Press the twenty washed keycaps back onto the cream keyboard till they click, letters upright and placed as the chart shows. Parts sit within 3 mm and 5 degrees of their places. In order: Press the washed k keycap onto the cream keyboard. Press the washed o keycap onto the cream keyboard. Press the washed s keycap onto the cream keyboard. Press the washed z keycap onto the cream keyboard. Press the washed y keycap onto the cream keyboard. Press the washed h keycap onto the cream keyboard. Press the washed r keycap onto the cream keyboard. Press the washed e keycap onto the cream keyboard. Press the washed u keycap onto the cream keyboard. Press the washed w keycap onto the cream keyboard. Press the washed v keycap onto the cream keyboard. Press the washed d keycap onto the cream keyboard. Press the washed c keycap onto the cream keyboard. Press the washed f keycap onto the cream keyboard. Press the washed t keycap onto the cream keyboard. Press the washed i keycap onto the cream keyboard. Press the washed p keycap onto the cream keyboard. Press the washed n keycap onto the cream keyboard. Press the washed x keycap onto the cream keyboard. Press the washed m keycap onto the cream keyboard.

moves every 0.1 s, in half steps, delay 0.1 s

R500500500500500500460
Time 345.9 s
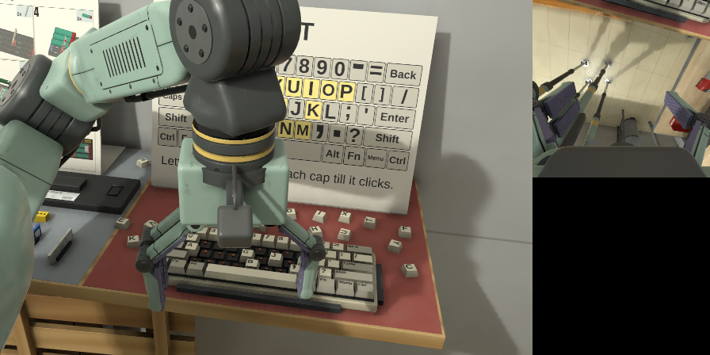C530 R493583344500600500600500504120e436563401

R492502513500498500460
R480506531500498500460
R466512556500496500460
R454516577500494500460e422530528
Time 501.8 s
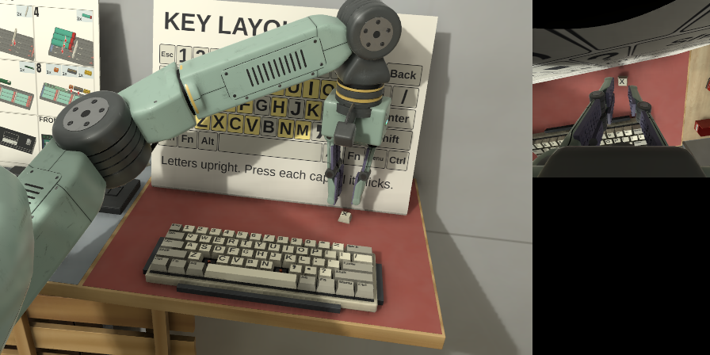C530 R533604422501600501593500464021e450575403

R503530500
R500528500
R500522500
R500514500
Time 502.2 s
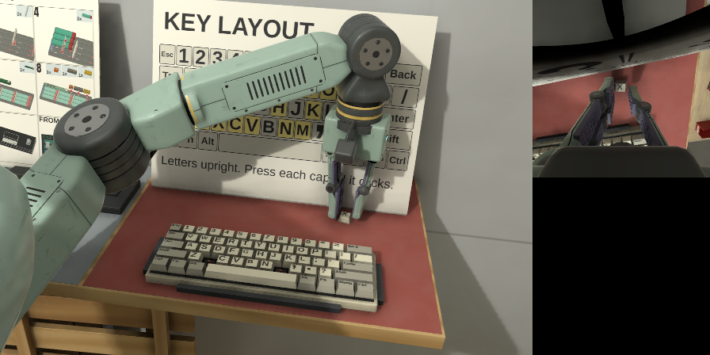C530 R534609422501600502593500464021e449577404

hold
hold
R500500500500498500479
hold
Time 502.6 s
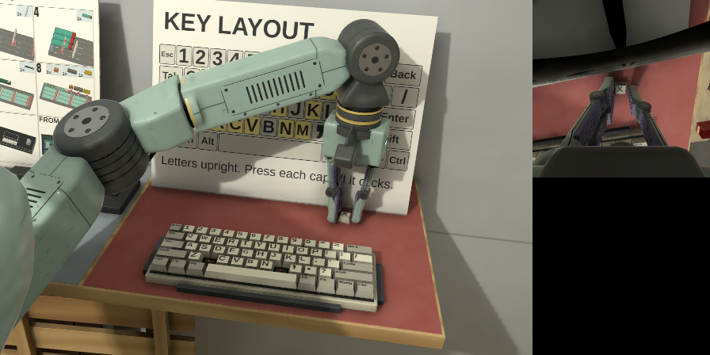C530 R534610422501600501593500464020e449578404

R500500500500500500500
hold
hold
hold
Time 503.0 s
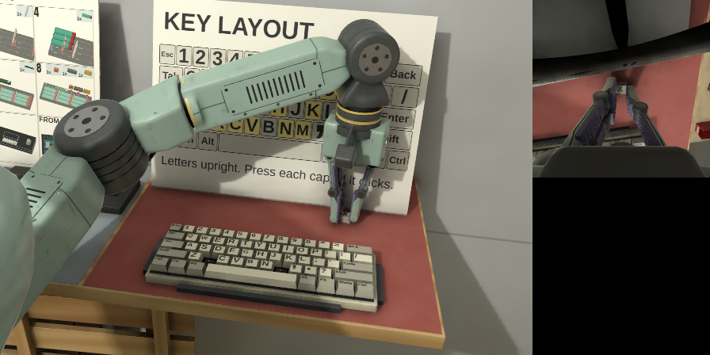C530 R534610422501600501593500464014e449578404

hold
hold
R500474500
R496448498
R481444487500498500500
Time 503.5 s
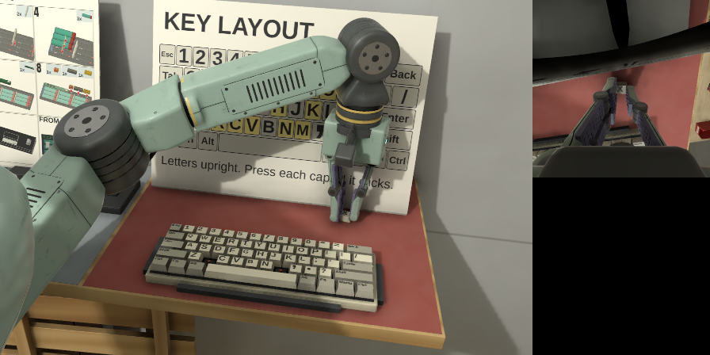C530 R534606422501600501593500464013e450575403

R462458473500496500500
R437476459500492500500
R419492447498490501500
R402500437497488502500
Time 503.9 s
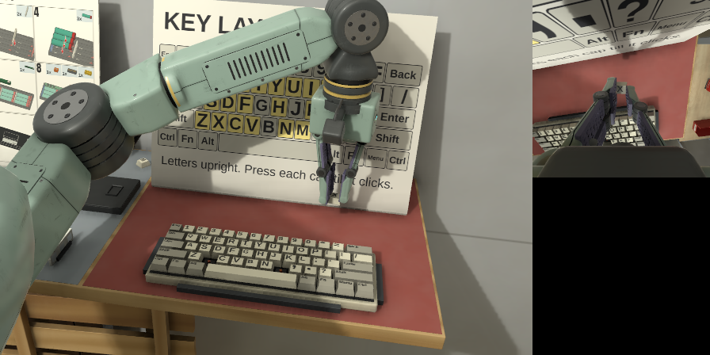C530 R526599417501600502594500467013e442572404

R393500431497488502500
R390500428496488501500
R390500428496488501500
R403500436495488503500
